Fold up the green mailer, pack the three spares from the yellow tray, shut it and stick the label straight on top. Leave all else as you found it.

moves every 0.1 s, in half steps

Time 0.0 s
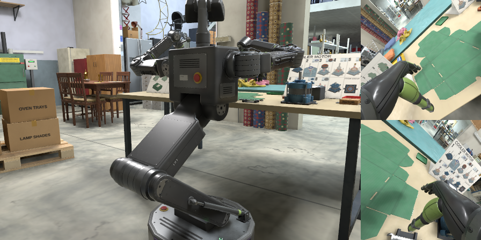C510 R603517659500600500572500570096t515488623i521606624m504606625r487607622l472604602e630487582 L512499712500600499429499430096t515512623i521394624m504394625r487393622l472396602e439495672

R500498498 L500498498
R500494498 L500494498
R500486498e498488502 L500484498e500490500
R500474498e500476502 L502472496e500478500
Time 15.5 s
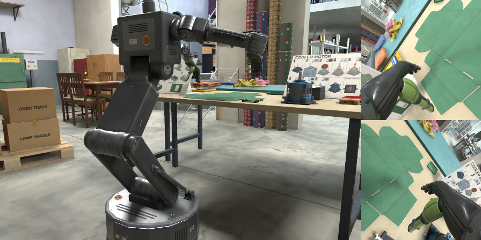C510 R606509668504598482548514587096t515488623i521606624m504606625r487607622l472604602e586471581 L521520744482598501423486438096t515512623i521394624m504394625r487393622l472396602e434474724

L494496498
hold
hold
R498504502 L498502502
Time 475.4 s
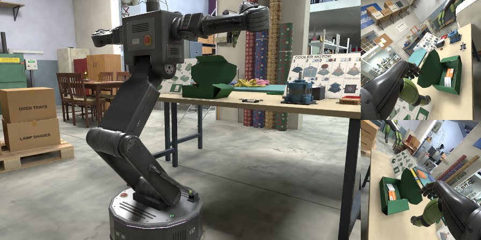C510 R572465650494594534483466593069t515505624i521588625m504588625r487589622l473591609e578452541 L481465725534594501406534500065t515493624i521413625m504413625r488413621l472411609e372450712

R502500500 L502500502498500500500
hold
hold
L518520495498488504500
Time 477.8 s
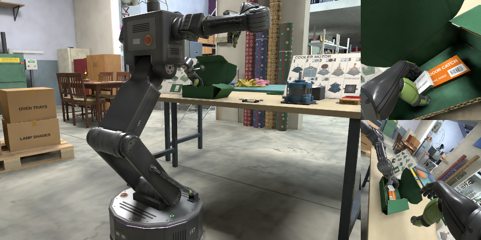C510 R572465650494594533483466593069t515505624i521588625m504588625r487589622l473591609e578452541 L528540715499600505443504418065t515493624i521413625m504413625r488413621l472411609e446478728

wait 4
L496496500
hold
hold
Li500501500m500501500r500502500
Lt500496500i500505500m500505500r500505500l500504500
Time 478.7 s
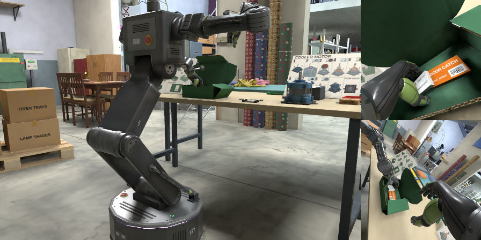C510 R572465650494594534483466593069t515505624i521588625m504588625r487589622l473591609e578452541 L528539715499600505443504418064t515493624i521414625m504414625r488414621l472411609e446478728

Lr500505500
Lt500496500i500505500m500505500r500505500l500503500
L498498500t500496500i500505500m500505500r500505500l500504500
Lt500496500i500505500m500505500r500505500l500504500
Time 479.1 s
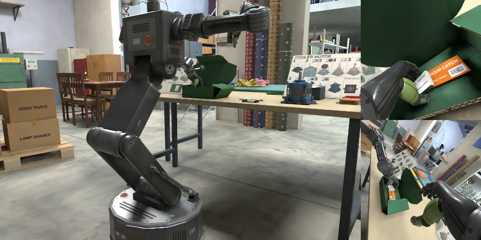C510 R572465650494594534483466593069t515505624i521588625m504588625r487589622l473591609e578452541 L528539715499600505443504418052t515488624i521421625m504421625r488421621l473417610e446478728

Lt500496500i500505500m500505500r500505500l500504500
Lt500496500i500505500m500504500r500505500l500504500
Lt500496500i500505500m500504500r500505500l500504500
Lt500499500i500501500m499500500r500505500l500506500
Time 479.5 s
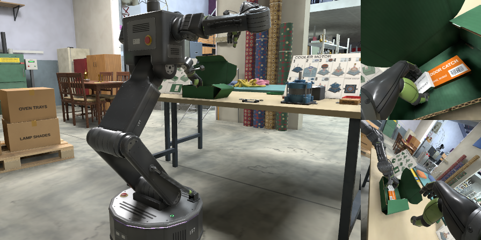C510 R572465650494594534483466593069t515505624i521588625m504588625r487589622l473591609e578452541 L528539715499600505443504418045t515486625i521426626m504425625r488426621l472423609e446478728

Lt501492499i500503499m500501500r499500500l500506500
Lt501485498i500506499m500502500r500501500
Lt501481497i500508498m500504499
Lt501483497i499509498
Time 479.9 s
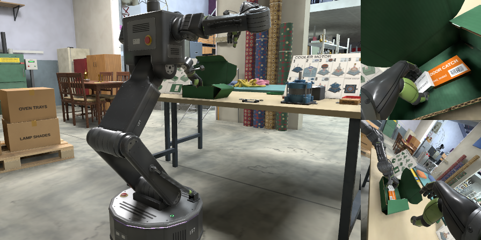C510 R572465650494594534483466593069t515505624i521588625m504588625r487589622l473591609e578452541 L528539715499600505443504418043t515483624i521425625m504424625r488426622l472428609e446478728

Lt500482497i499511498m500506499r500503500l500502500
hold
hold
L498496500
L498476500
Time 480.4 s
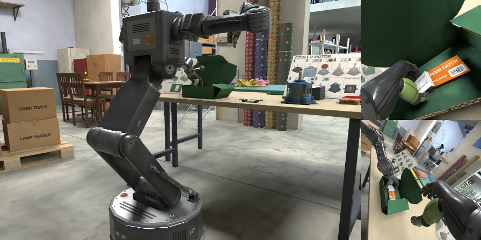C510 R572465650494594533483466593069t515505624i521588625m504588625r487589622l473591609e578452541 L528539715499600505443504418043t515483624i521426625m504425625r487426622l472429609e446478728

L496450498
L494424494e501462512
R494502504500502500500 L489412493500502500500e499452514
R476532532492516499500 L480414498502510500500
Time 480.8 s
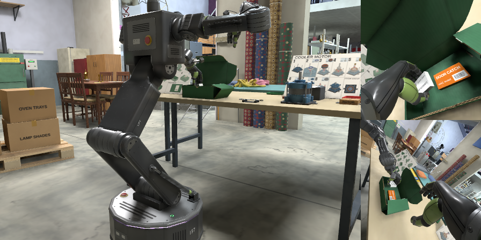C510 R572466651494594534484466593069t515505624i521588625m504588625r487589622l473591609e578452541 L527525714499600505442504418043t515483624i521426625m504425626r487427622l472429609e446471731

R459564561486532497500e542534573 L468426506502518502500
R448576580484540495500e552548608 L454448522504532502500
R446576584483542493500e549554643 L442466533506546502500t500482497r500503499
R446578586483542493500e537558664 L435474537508552501500
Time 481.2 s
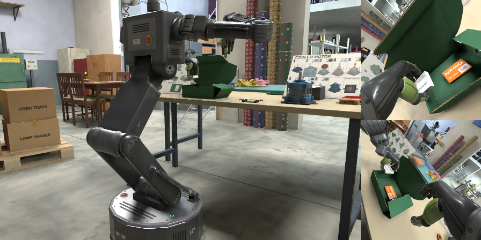C510 R563482666504597522509478597069t515505624i521588625m504588625r487589622l472591609e588462564 L518513718500600509425506434043t515483624i521426625m504425626r487427622l472429609e430462734

R448576584485542493500 L433476535510554501500
R448578582485544493500 L434476533510554501500
R448578580483544493500 L435474535508554501500
R448580582483542493500 L435474537508554501500
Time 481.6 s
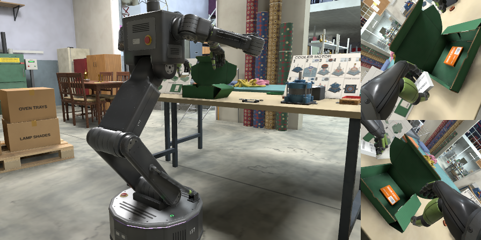C510 R553499683512599508539488591069t515505624i521588625m504588625r487589622l472591609e587474601 L504508727504599516405508470043t515483624i521426625m504425626r487429621l472429609e404456731

R450580582484542495500 L439476537508552499500
R454582578486540495500 L462484523506534500500
R462586573486536495500e424532604 L487492507
R482592552492524497500e444530560
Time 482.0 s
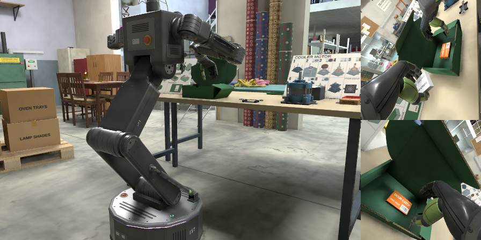C510 R543517700516598492564496577069t515505624i521588625m504588625r487589622l472591609e571482629 L495505732508598518401509496043t515483624i521426625m504425626r487429621l472429609e391454726

R500594526498510498500e469534516
R507586508e482534495
R502574500e487530491
R500558498
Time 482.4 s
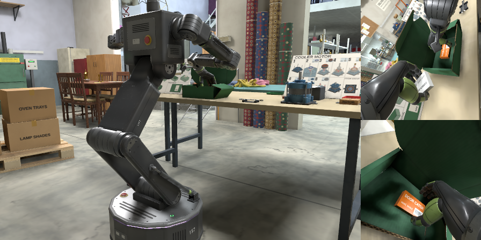C510 R543534704516598490567497574069t515505624i521588625m504588625r487589622l472591609e566489630 L496505732508598518401509495043t515483624i521426625m504425626r487429621l472429609e392454726

R500544498
R500524498 Lt499482497m500507498r501501500
hold
hold
